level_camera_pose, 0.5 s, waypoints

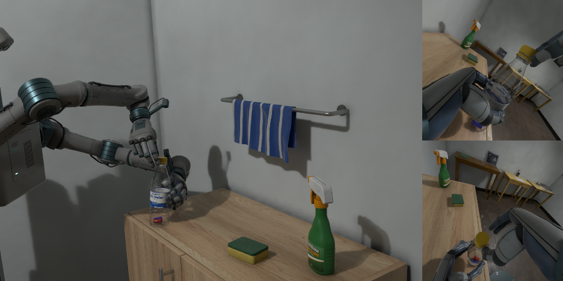R -188 348 1375, 25 97 0, -2 1 -100, 40, tips 15 21 121, 23 76 123, 6 76 122, -9 31 78, -18 32 70. L -183 469 1381, -64 23 -74, -76 0 65, 56, tips 15 -15 122, 21 -88 123, 4 -83 123, -13 -83 120, -28 -84 106. Camera 561, -1 21 98, 100 5 0
R453587594525597500498501400040t500500500i500500500m500500500r500500500l500500500 L454617595436523426424500565056t500500500i500500500m500500500r500500500l500500500

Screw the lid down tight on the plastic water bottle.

R455587595520597511544501410044t500498501i500501500m500501501r500500501l500500501 L454617595436524427425501566040t498473493i500503500m501519495r500503500
